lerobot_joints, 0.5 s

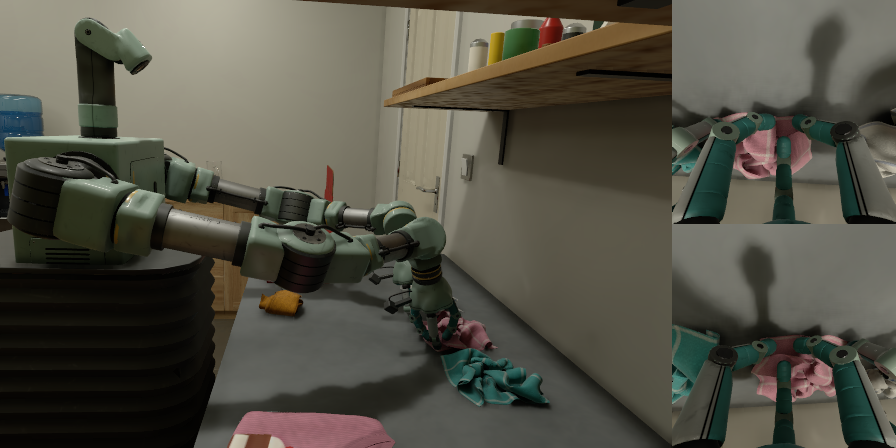R joints 75 2 -70 43 -142 88 121, 701 -13 19, 27 16 -95, 28 93 24, 24, tips 0 -19 146, 18 11 146, -18 10 147. L joints 74 13 -68 53 -142 90 118, 699 92 19, 26 -16 -95, -28 93 -24, 23, tips 0 19 146, 17 -10 146, -17 -10 146. Torso joints 308. Base. Camera 386 -898 443, 10 98 -20, 100 -9 4
{"right_j1.pos": 75.4, "right_j2.pos": 2.2, "right_j3.pos": -70.2, "right_j4.pos": 43.4, "right_j5.pos": -141.9, "right_j6.pos": 87.5, "right_j7.pos": 121.2, "right_grip.pos": 17, "right_thumb_x.pos": 0.0, "right_thumb_y.pos": -18.8, "right_thumb_z.pos": 146.0, "right_index_x.pos": 17.9, "right_index_y.pos": 10.5, "right_index_z.pos": 146.3, "right_middle_x.pos": -17.7, "right_middle_y.pos": 10.3, "right_middle_z.pos": 146.7, "left_j1.pos": 73.6, "left_j2.pos": 13.1, "left_j3.pos": -68.4, "left_j4.pos": 53.2, "left_j5.pos": -141.7, "left_j6.pos": 90.5, "left_j7.pos": 117.6, "left_grip.pos": 16, "left_thumb_x.pos": 0.0, "left_thumb_y.pos": 19.2, "left_thumb_z.pos": 146.1, "left_index_x.pos": 17.2, "left_index_y.pos": -10.2, "left_index_z.pos": 146.3, "left_middle_x.pos": -17.2, "left_middle_y.pos": -10.2, "left_middle_z.pos": 146.3, "t1.pos": 308.0, "forward.pos": 0.0, "left.pos": 0.0, "turn_left.pos": 0.0}

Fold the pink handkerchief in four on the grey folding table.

{"right_j1.pos": 75.1, "right_j2.pos": 4.8, "right_j3.pos": -73.3, "right_j4.pos": 50.8, "right_j5.pos": -142.6, "right_j6.pos": 94.4, "right_j7.pos": 124.9, "right_grip.pos": 19, "right_thumb_x.pos": 0.0, "right_thumb_y.pos": -23.0, "right_thumb_z.pos": 148.1, "right_index_x.pos": 17.8, "right_index_y.pos": 10.6, "right_index_z.pos": 146.7, "right_middle_x.pos": -18.0, "right_middle_y.pos": 10.6, "right_middle_z.pos": 146.9, "left_j1.pos": 73.7, "left_j2.pos": 15.1, "left_j3.pos": -71.6, "left_j4.pos": 59.2, "left_j5.pos": -142.6, "left_j6.pos": 96.8, "left_j7.pos": 121.2, "left_grip.pos": 18, "left_thumb_x.pos": 0.0, "left_thumb_y.pos": 21.8, "left_thumb_z.pos": 147.5, "left_index_x.pos": 17.9, "left_index_y.pos": -10.6, "left_index_z.pos": 146.5, "left_middle_x.pos": -17.9, "left_middle_y.pos": -10.6, "left_middle_z.pos": 146.5, "t1.pos": 307.9, "forward.pos": -0.2, "left.pos": 0.2, "turn_left.pos": 0.0}
